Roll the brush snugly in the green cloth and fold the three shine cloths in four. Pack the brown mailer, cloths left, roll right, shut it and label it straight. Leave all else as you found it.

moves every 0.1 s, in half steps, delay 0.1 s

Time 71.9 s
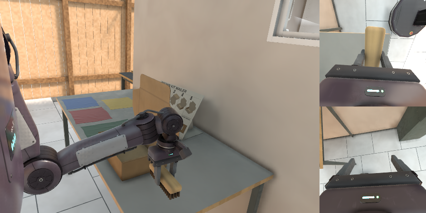C519 R542613305549583527548500412110e485557207 L510619407500600500412500452043e431583367

B500540500
B500544500
B500548500
B500553500
B500557500
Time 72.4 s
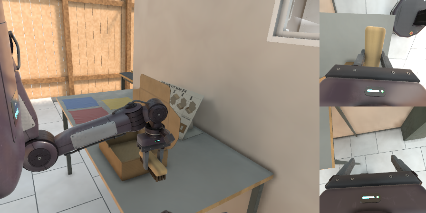C519 R531613326549583527548500412110e473557230 L499619429500600500412500452043e419583390

B500560500
B500562500
B500564501
B500566501
B500567500
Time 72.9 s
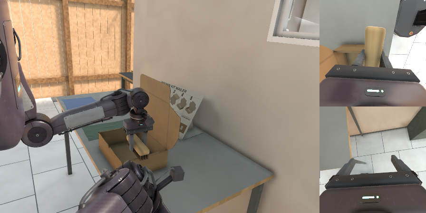C519 R514613358549583527548500412110e457557260 L482619460500600500412500452043e403583421

B500569500
B500569500
B500569500
B500568500
B500567500
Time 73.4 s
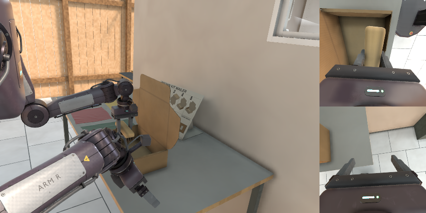C519 R496613391549583527548500412110e438557294 L463619494500600500412500452043e384583454

B500565500
B500563500
B500560500
B500558500
B500554500
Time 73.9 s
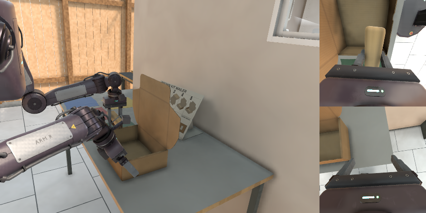C519 R479613421549583527548500412110e422557324 L447619524500600500412500452043e368583484

B500551500
B500547500
B500542500
B500537500
B500532500
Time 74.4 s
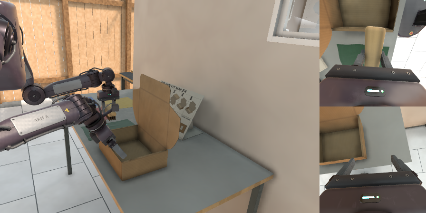C519 R467613444549583527548500412110e410557346 L435619546500600500412500452043e356583506

B500526500
B500521500
B500516500
B500510500
hold
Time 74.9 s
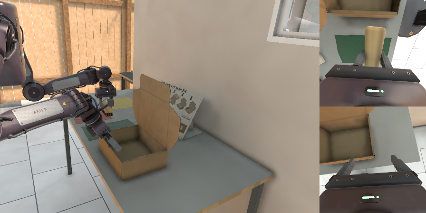C519 R462613453549583527548500412110e405557355 L429619556500600500412500452043e351583516

B505506500
B515515500
B526526500
B534534500
B538539500
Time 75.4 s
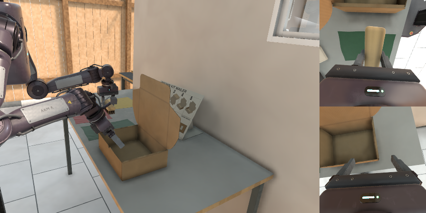C519 R466613465549583527548500412110e409558370 L433619568500600501412500452043e355583529

B538539500
B532533500
B523524500
B512512499
hold
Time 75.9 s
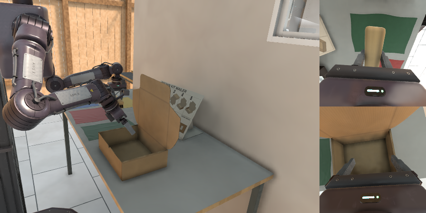C519 R472613489549583526548500412110e414556390 L440620591500600499412500452043e360583550

hold
hold
hold
hold
hold
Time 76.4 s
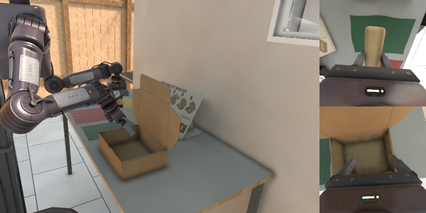C519 R472613486549583527548500412110e414557390 L440619589500600500412500452043e361583550

hold
hold
hold
hold
L493520493
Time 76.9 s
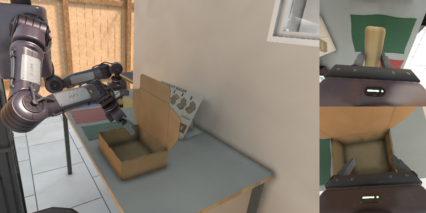C519 R472613487549583527548500412110e414557390 L439619589500600500412500452043e360583550

L487544485
L484560479
L482566478
L482574478
L484578482
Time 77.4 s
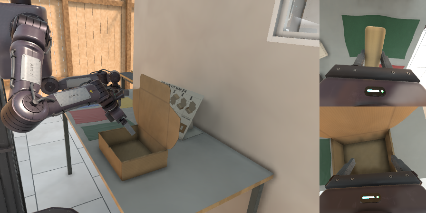C519 R472613487549583527548500412110e414557390 L436636584500600500412500452043e353585548

L488576486
L490572490
L490564493
L493552496
L496528499
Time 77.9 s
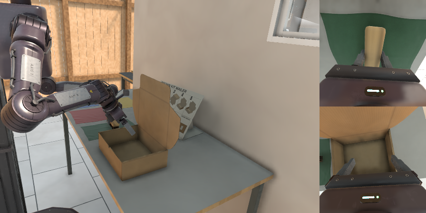C519 R472613487549583527548500412110e414557390 L434655581500600500412500452043e350585550

L497506500
hold
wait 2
L499502501
L499508501
L499510501
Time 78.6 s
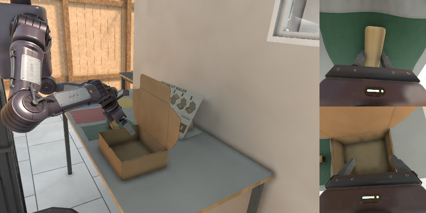C519 R472613487549583527548500412110e414557390 L434657581500600500412500452043e350585551

L499508501499498499500
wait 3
L497500500
hold
L497502500
hold
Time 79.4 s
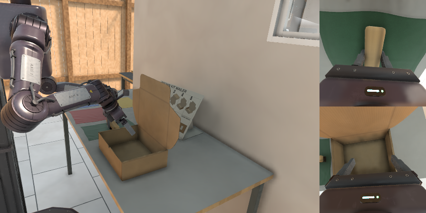C519 R472613487549583527548500412110e414557390 L434658581500600500413500451043e351585551

L497498500
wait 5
L497500500500500500522
hold
hold
hold
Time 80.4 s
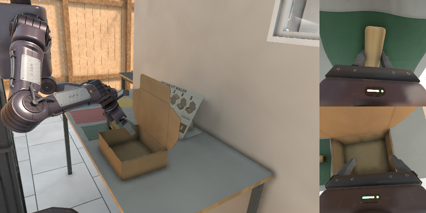C519 R472613487549583527548500412110e414557390 L434658581500600500413500451043e351585551

hold
hold
hold
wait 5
L499496499
hold
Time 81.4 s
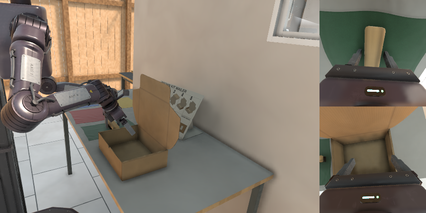C519 R472613487549583527548500412110e414557390 L434658581500600500413500451065e351585551

hold
hold
L496470502
L497442503501502501496
L502442504
L509458508500500500493
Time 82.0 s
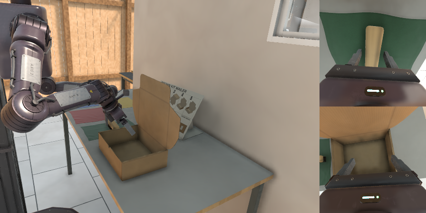C519 R472613487549583527548500412110e414557390 L434650582500600500412500452065e350585550

L538476527
L570488546
L578498551500500500493
L571508547
L561524540501500499493
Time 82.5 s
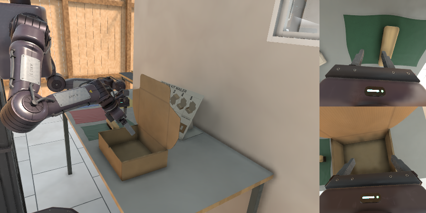C519 R472613487549583527548500412110e414557390 L449647591499600500412499452051e368579559

L551536534
L541544527501500499493
L531544523
L516526512
hold
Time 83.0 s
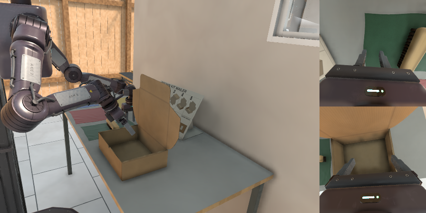C519 R472613487549583527548500412110e414557390 L461657599499600501412500452037e384567567

hold
hold
hold
hold
L494506500
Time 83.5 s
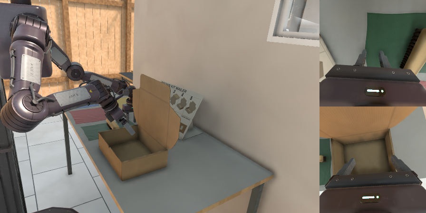C519 R472613487549583527548500412110e414557390 L461657599500600501412500452037e384568567

L493510499499500499500
L493512499
L494510497
L494504497
L496500499
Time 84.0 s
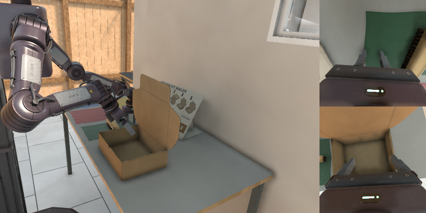C519 R472613487549583527548500412110e414557390 L461660599500600500412500452037e384567567

hold
hold
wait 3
L496496499
hold
L494498500
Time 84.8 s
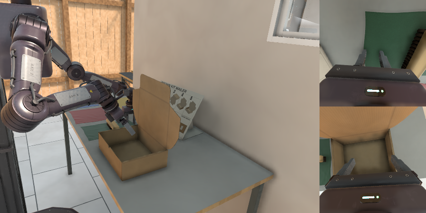C519 R472613487549583527548500412110e414557390 L461660599500600500412500452037e384567567

hold
hold
hold
L497500500
L497504500
L497506497
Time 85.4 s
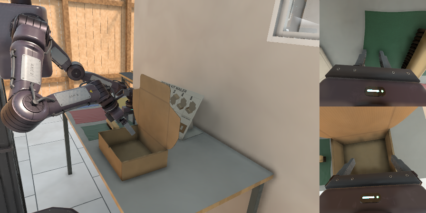C519 R472613487549583527548500412110e414557390 L461661599500600500412500452037e385567567

L496506499
L496504499
L496506499
hold
L496504499499500501490
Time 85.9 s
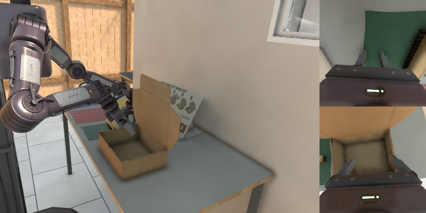C519 R472613487549583527548500412110e414557390 L461662599500600500412500452037e386565568

L493504499499500501490
L493504499499500499490
hold
hold
L493504499499500501504
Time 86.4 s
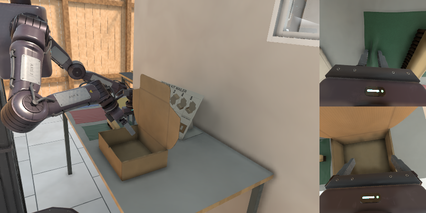C519 R472613487549583527548500412110e414557390 L461662599501600500412501452028e386566568

L493504499499500501497
hold
hold
L493504499
hold
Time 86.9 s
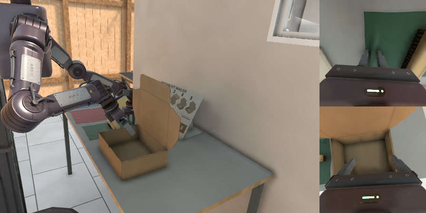C519 R472613487549583527548500412110e414557390 L461662599501600499412500452025e386565568

hold
L493504499500500500492
hold
L491506497
hold
L491504497499502501494
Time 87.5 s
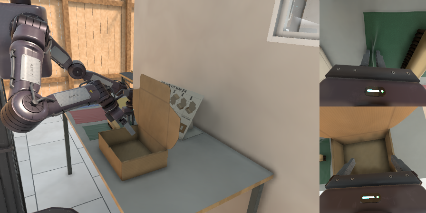C519 R472613487549583527548500412110e414557390 L461662599501600500412501452017e386565568

hold
hold
L491506497
L491506497500500500494
L491506497500500500494
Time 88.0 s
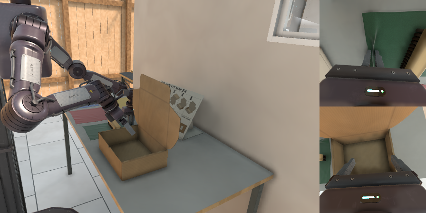C519 R472613487549583527548500412110e414557390 L461662599501600500412501453004e386565568

hold
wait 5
L490504499
hold
L493506499
hold
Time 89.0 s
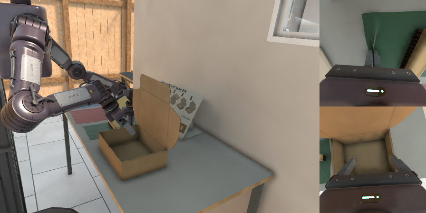C519 R472613487549583527548500412110e414557390 L461662599501600500412501453003e386565568

hold
L493504499
hold
hold
L492506500
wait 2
L493504499
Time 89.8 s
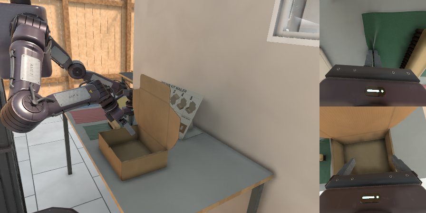C519 R472613487549583527548500412110e414557390 L461662599501600500412501453003e386565568

hold
L493506499
hold
hold
L492504500
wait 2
